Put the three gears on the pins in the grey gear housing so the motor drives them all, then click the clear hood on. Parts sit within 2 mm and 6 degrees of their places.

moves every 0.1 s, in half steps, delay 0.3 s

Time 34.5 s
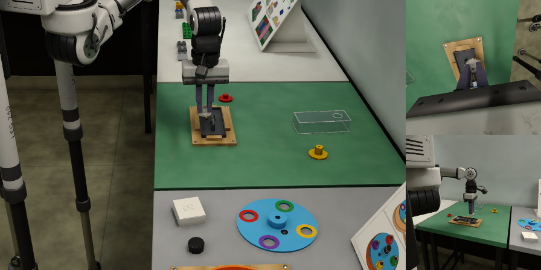C530 R506664559500600500401500487013e469602641

R507520518
R502512506
R500506500500498500500
hold
hold
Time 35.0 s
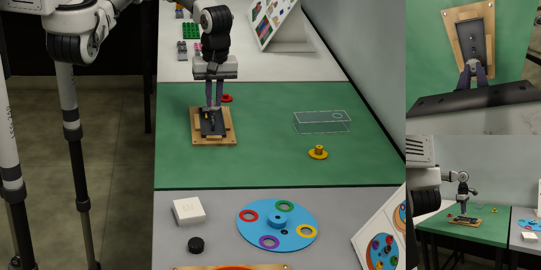C530 R511668573500600500401500486013e460606647

R500500500
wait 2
R500504498500498500500
R502508498500494500500
R502508496500492500500
R502508498500494500500
R502508498
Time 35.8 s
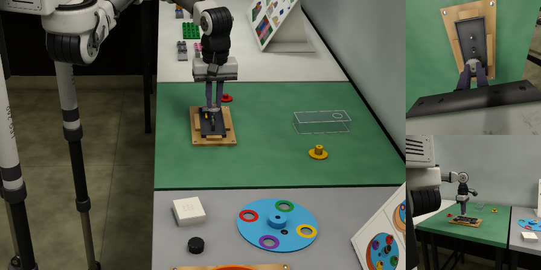C530 R511670573500600500401500484013e460606647

R500510500
R500510500
R500510500
R500512500
R500516500
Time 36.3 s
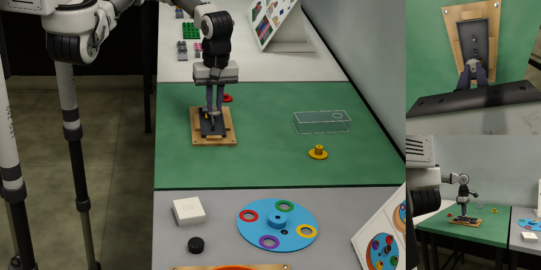C530 R512672572500600500402500481013e461607647

R500516500
R500512500
R500506500
hold
hold
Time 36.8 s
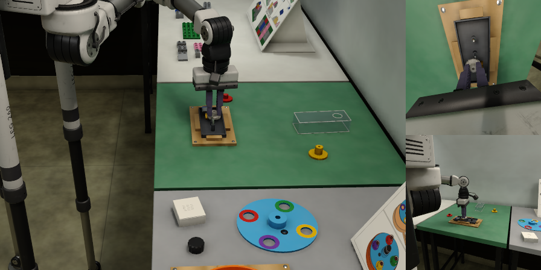C530 R512676572500600500402500481013e461609647

R500502500500500500513
hold
hold
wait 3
R500488500500500500517
R500466500
